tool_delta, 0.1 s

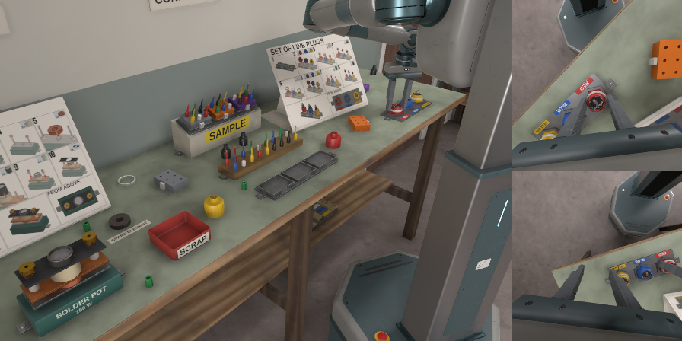R 773 512 1595, 0 100 0, -94 0 -33, 60. L 535 614 1493, 0 100 0, -98 0 -19, 49. Base. Camera 651, 0 52 86, 100 0 0

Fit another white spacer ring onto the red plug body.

R500500500 L500500501500500500510 B500500500
